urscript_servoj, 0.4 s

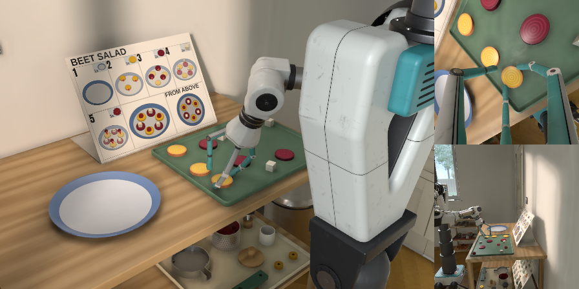R joints 33 52 -49 114 -137 75 38, 503 -176 25, 40 9 -91, -89 -20 -41, 54, tips 0 -31 198, 31 15 199, -31 15 199. Torso joints 473. Base. Camera -251 497 686, 65 -58 -49, -65 -76 2
servoj([0.5725, 0.9088, -0.8585, 1.9970, -2.3955, 1.3068, 0.6559])
rq_move(177)
set_thumb([0.000, -0.031, 0.198])
set_index([0.031, 0.015, 0.199])
set_middle([-0.031, 0.015, 0.199])
set_torso([0.473])
set_base([0.000, 0.000, 0.0000])

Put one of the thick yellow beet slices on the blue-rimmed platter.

servoj([0.5772, 0.9136, -0.8539, 2.0066, -2.3885, 1.3148, 0.6581])
rq_move(175)
set_thumb([0.000, -0.034, 0.200])
set_index([0.029, 0.018, 0.200])
set_middle([-0.029, 0.018, 0.200])
